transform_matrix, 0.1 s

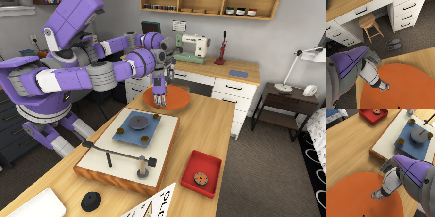R 567 114 959, 15 46 -88, 10 -89 -45, 72, tips 15 4 124, 21 91 125, 4 91 125, -12 91 122. L 547 368 959, 16 -43 -89, 9 -89 45, 72, tips 15 -4 125, 21 -91 126, 4 -91 125, -12 -91 122. Base. Camera 741 -649 1423, -19 80 -56, 97 25 3
right matrix: 0.984 0.099 0.148 0.567 0.021 -0.889 0.458 0.114 0.176 -0.448 -0.877 0.959; gripper: 0.072; thumb: 0.015 0.004 0.124; index: 0.021 0.091 0.125; middle: 0.004 0.091 0.125; ring: -0.012 0.091 0.122
left matrix: 0.983 0.091 0.159 0.547 0.152 -0.888 -0.434 0.368 0.102 0.451 -0.887 0.959; gripper: 0.072; thumb: 0.015 -0.004 0.125; index: 0.021 -0.091 0.126; middle: 0.004 -0.091 0.125; ring: -0.012 -0.091 0.122
base: 0.000 0.000 0.000

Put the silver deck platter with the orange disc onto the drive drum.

right matrix: 0.984 0.099 0.147 0.567 0.021 -0.889 0.458 0.115 0.176 -0.447 -0.877 0.955; index: 0.021 0.090 0.125
left matrix: 0.983 0.090 0.158 0.546 0.151 -0.888 -0.434 0.368 0.101 0.450 -0.887 0.954; thumb: 0.015 -0.003 0.125; middle: 0.004 -0.091 0.126
